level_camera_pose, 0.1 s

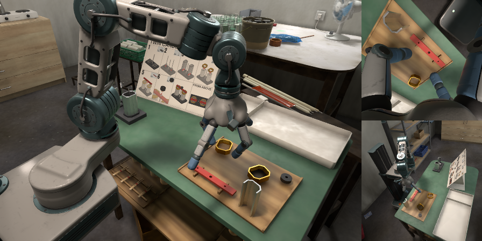R 118 423 511, 5 100 -1, -70 4 71, 58, tips 0 -39 158, 124 0 138, 0 38 157, -124 0 138. Base. Camera 602, 0 55 83, 100 0 0
R530606378505600499430504571058t500500500i500500500m500500500r500500500 B500500500

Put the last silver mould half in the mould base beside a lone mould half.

R540607367497600495430502572058t500501500i500500499
